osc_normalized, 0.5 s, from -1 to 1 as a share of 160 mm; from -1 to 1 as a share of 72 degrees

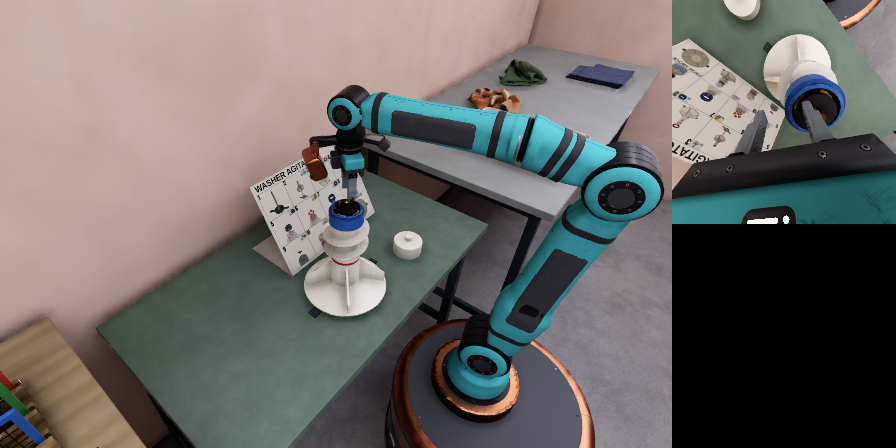R 498 63 318, 0 0 -100, -73 68 0, 50. Base. Camera 28 799 921, 44 -63 -64, -82 -57 0

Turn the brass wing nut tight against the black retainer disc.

[-0.009, 0.267, 0.003, 0.002, 0.000, 0.202, 0.09, 0.000, 0.000, 0.000]
